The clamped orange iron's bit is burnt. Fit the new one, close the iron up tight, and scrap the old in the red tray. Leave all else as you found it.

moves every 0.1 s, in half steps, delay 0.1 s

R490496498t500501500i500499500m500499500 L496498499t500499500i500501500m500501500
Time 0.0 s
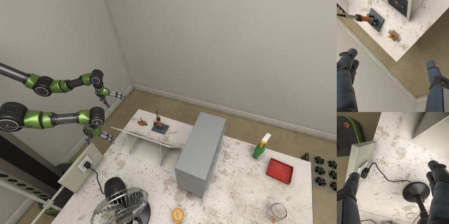C548 R376716398500600500600500508126t500425646i512574647m488574647e315629380 L384715481548588504412548493126t500575645i512426647m488426647e285662474

R498500500495508493500t500509500i500491500m500491500e494520501 L491498512498488498500t500491500i500509500m500509500
R507508506489522483500t500512500i500488500m500488500 L483500533497472493500t500488500i500512500m500512500
R514514511482540472500t500511500i500489500m500489500 L467502558494448491500t500489500i500511500m500511500
R519520518477556462500t500510499i500490499m500490499 L450504579490428488500t500489500i500511500m500511500
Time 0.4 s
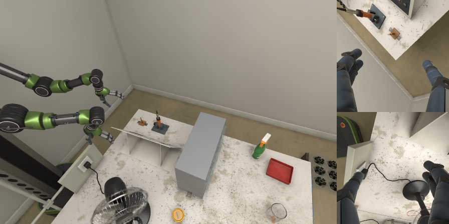C548 R378717398504600497600496502112t500435646i512564647m488564647e313632380 L383715484549587507414549486113t500566646i512436647m488436647e284663474

R515518524476570458500t500511500i500489500m500489500 L435504593488414487500t500489500i500511500m500511500
R510514529479578457500t500511500i500489500m500489500 L424504596486408487500t500489500i500511500m500511500
R498510530482584457500t500512500i500488500m500488500 L413504592484404488500t500489500i500511500m500511500
R485506532488588461500t500511500i500489500m500489500 L404502586482404490500t500489500i500511500m500511500
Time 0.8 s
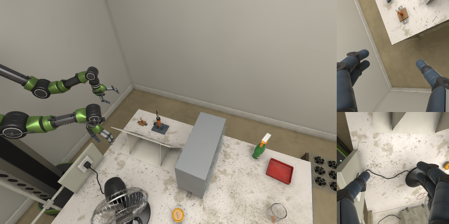C548 R381720402521596479591473468087t500447646i512551647m488551647e305646381 L373716498548585523433552448088t500553646i512448647m488448647e275670478

R468500534497590465500t500511500i500489500m500489500 L394500574479404493500t500489500i500511500m500511500
R453496537505592468500t500511500i500488500m500488500 L386498564477404495500t500489500i500511500m500511500
R438492540510592471500t500512500i500488500m500488500 L381498550474404497500t500489500i500512500m500512500
R425488545518592475500t500504500i500497500m500497500 L375496539470406498500t500488500i500512500m500512500
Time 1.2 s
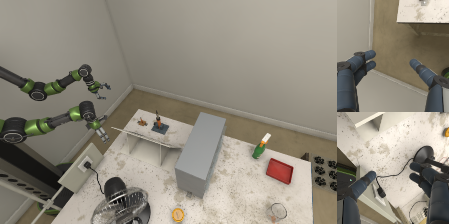C548 R377720407525590465560457432060t500461646i512538647m488538647e294657383 L357717510536586536471546416062t500540646i512461647m488461647e262677480

R414484549525592481500t500509498i500493499m500493499 L372494526467406499500t500488500i500512500m500512500
R402482555532590486500t500504500i500496500m500496500 L370490513465408501500t500487500i500513500m500513500
R396478558537588491500t500509498i500493499m500493499 L371486499462408504500t500496499i500503499m500503499
R389474562542586497500t500519495i500485497m500485497 L370480487458410503500t500486495i500511497m500511497
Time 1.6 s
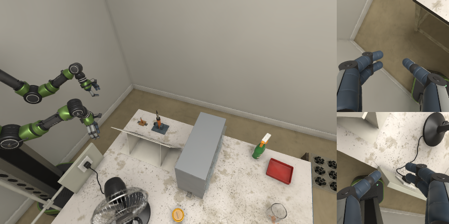C548 R364718415517592466515463408045t500469645i512531647m488531646e281669382 L337716515518592533517531406033t500525646i512475647m488475647e249682480

R386466566547582502500t500504499i500497499m500497499 L373474473456412505500t500497499i500502499m500502499
R384460567550576506500t500495502i500502501m500502501 L375470461454414507500t500487497i500510498m500510498
R391458561547566510500 L389468456456422507500t500502502i500501501m500501501
R408462550541554511500 L407468456460434506500t500495499i500505500m500505500
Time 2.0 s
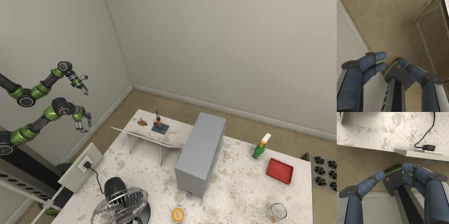C548 R347713426506599484474486405035t500474645i512526646m488526646e267677378 L317712511504599516558510419018t500516643i512482645m488482645e236685476

R435472535529536508500 L434476464471454504500t500487495i500511497m500511497
R463484521518520504500 Lt500504501i500498501m500498501
L484492488491488502500
R493498503504504501500 Lt500511504
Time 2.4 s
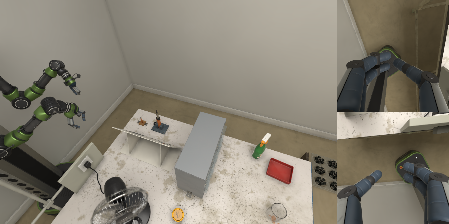C548 R337709432501600499455499410041t500470646i512528647m488528647e259681375 L307709505500600501576500435010t500513643i512486645m488486645e228687472

R496498499
hold
R497498497
B501502499
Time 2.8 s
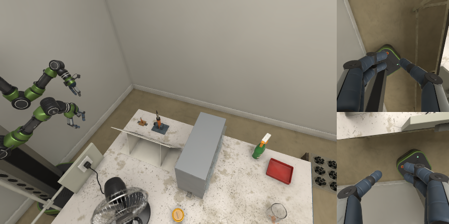C548 R337709432500600500455500411041t500470646i512528647m488528647e258681375 L307709505500600500577500436023t500520645i512481646m488481646e227687472

B503506498
B505512495
B508518493
B511525490
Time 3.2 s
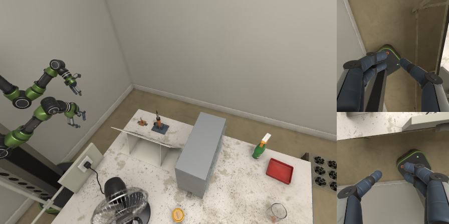C548 R338709433500600500454500411041t500470646i512528647m488528647e259681377 L309708507500600500576500435023t500520645i512481646m488481646e229687475

L499502506 B514530488
B516536485
B519541484
B521545482
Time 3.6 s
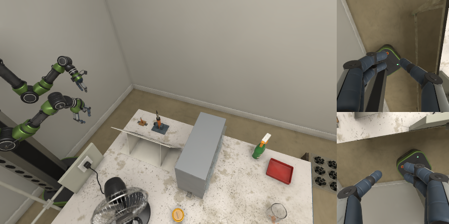C548 R344709443500600500450500413041t500470646i512528647m488528647e262681388 L318709517500600500574500432023t500520645i512481646m488481646e236687487

B523549480
B525553478
B527557477
B528560476
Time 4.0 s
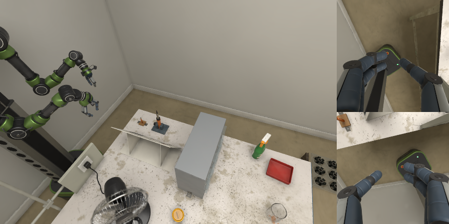C548 R354709456500600500445500416041t500470646i512528647m488528647e269681406 L333709532500600500570500428023t500520645i512481646m488481646e248687506

B529562475
B530564474
B531565473
B531566473
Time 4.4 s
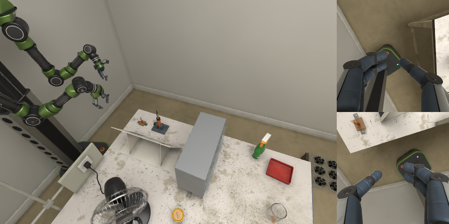C548 R368709473500600500439500421041t500470646i512528647m488528647e279681428 L353709550500600500564500423023t500520645i512481646m488481646e266687530

B531566473
B531565474
B531564474
B530563474
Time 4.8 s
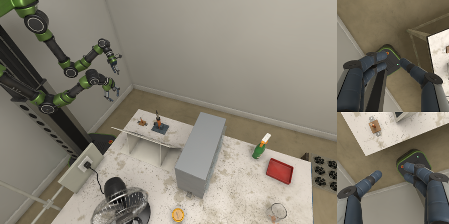C548 R384709489500600500433500426041t500470646i512528647m488528647e292681451 L375709567500600500558500418023t500520645i512481646m488481646e287687553

B528561475
B527558477
B525555478
B524551479
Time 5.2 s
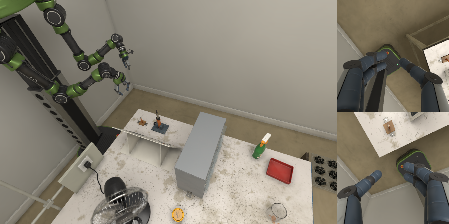C548 R400709502500600500428500431041t500470646i512528647m488528647e305681472 L396709581500600500552500414023t500520645i512481646m488481646e307687574

B522546481
B520542483
B517537485
B514532487
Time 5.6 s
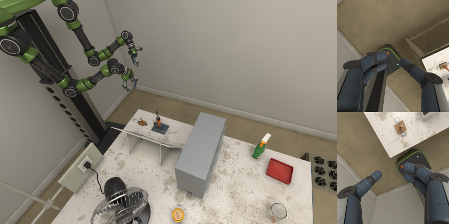C548 R412709511500600500424500435041t500470646i512528647m488528647e316681487 L413709590499600500547500412023t500520645i512481646m488481646e325687588

B512526489
B509521492
B507515494
B504508497
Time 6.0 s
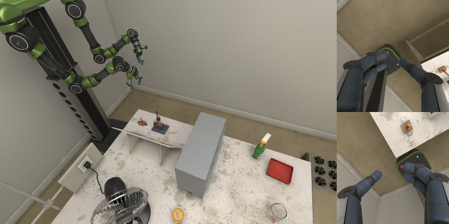C548 R419709516500600500422500437041t500470646i512528647m488528647e323681495 L422709595499600500544500410023t500520645i512481646m488481646e335687597

B501503498
B500503496
B502508492
B504513487
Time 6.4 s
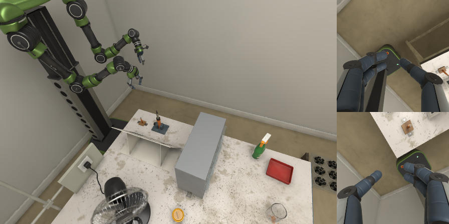C548 R420709516500600500421500438041t500470646i512528647m488528647e324681497 L423709594500600500543500410023t500520645i512481646m488481646e337687598

B505518481
B506523476
B508528472
B509532468
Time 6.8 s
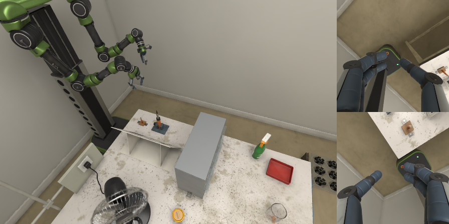C548 R423709515500600500418500443041t500470646i512528647m488528647e326681501 L431709594500600500538500407023t500520645i512481646m488481646e344687602

B510536463
B511540458
B513543454
B514547451
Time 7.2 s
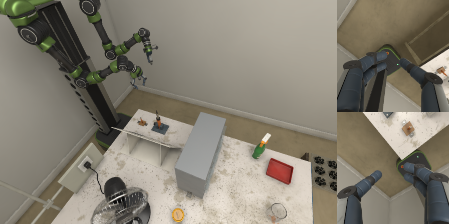C548 R427709514500600500412500453041t500470646i512528647m488528647e330681511 L445709591500600500527500404023t500520645i512481646m488481646e359687609

B515551448
B516554444
B518556441
B519559438
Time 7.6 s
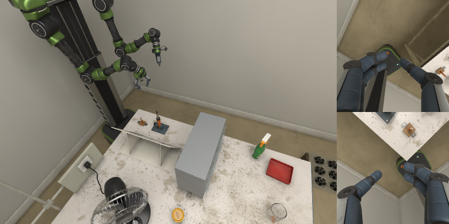C548 R434709511500600500405500467041t500470646i512528647m488528647e337681523 L464709584500600500511500401023t500520645i512481646m488481646e380687615

B519561436
B519563434
B520564433
B521565431
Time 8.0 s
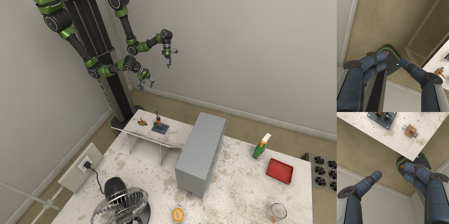C548 R441709506500600500401500486041t500470646i512528647m488528647e348681536 L484709572500600500492500400023t500520645i512481646m488481646e408687618

B521566431
B521567430
B521567430
B522567430
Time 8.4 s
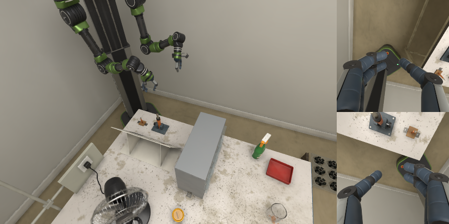C548 R448709499500600500400500507041t500470646i512528647m488528647e362681548 L503709555500600500471500404023t500520645i512481646m488481646e438687616

B521566431
B521565432
B520563433
B520562435
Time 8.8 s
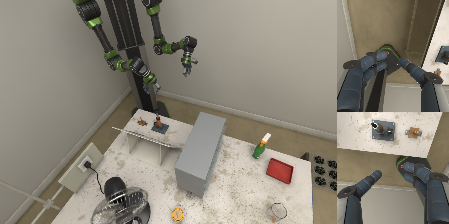C548 R453709491500600500404500527041t500470646i512528647m488528647e379681556 L519709535500600500453500412023t500520645i512481646m488481646e467687608

B519560437
B518558439
B516555442
B516553445
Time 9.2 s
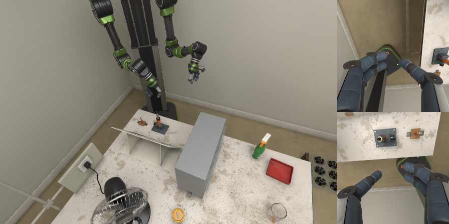C548 R456709483500600500410500544041t500470646i512528647m488528647e395681561 L528709514500600500437500422023t500520645i512481646m488481646e492687595

B515550448
B514546452
B512542456
B511538460
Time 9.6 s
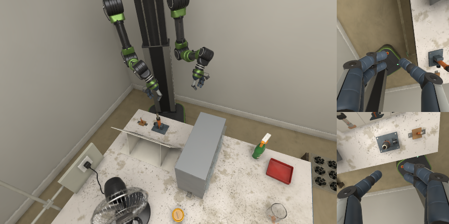C548 R457709477500600500418500557041t500470646i512528647m488528647e409681562 L534709496500600500426500433023t500520645i512481646m488481646e510687581

B510535464
B508530469
B507526473
B506521478
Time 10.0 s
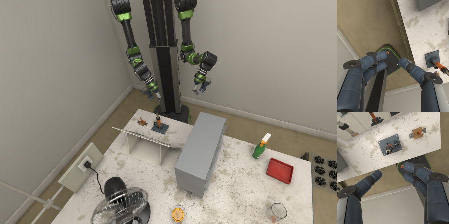C548 R457709472500600500424500565041t500470646i512528647m488528647e419681562 L535709483500600501420500441023t500520645i512481646m488481646e521687570

B504516483
B503511488
B502507493
hold
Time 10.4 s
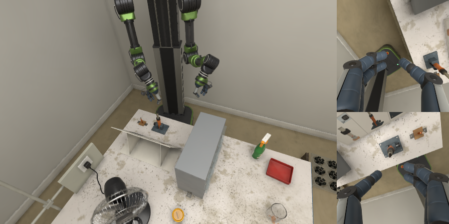C548 R457709470500600500428500569041t500470646i512528647m488528647e424681562 L536709477500600500417500444023t500520645i512481646m488481646e526687564

hold
hold
R498526496
R499558488
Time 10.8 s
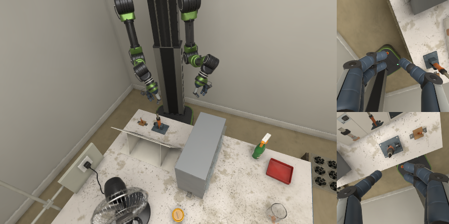C548 R457709470500600500428500569041t500470646i512528647m488528647e425681562 L535709477500600500417500445023t500520645i512481646m488481646e527687563

R499596482
R499622482
R497638488
R498642496
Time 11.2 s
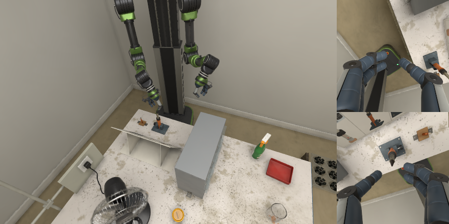C548 R457723467500600500428500569041t500470646i512528647m488528647e424681562 L536709477500600500417500445023t500520645i512481646m488481646e527687563

R498628502
R498604504
R498566504
hold
